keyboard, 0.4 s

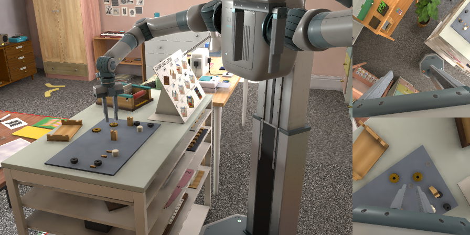R -319 635 1550, 0 100 0, 87 0 49, 35. L 183 203 838, 0 100 0, -45 0 89, 128. Base. Camera 698, -1 38 92, 100 2 0

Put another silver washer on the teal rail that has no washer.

R> f9
